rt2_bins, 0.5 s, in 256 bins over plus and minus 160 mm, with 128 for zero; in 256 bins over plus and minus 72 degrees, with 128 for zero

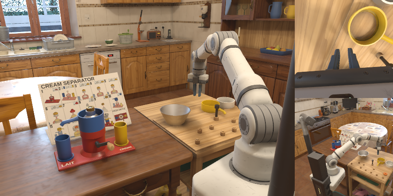R 646 -387 114, -1 1 -100, -94 -35 0, 19. Base. Camera -256 676 582, 75 -57 -33, -61 -79 -3

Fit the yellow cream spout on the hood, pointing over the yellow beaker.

0 127 99 106 128 128 133 210 128 128 128
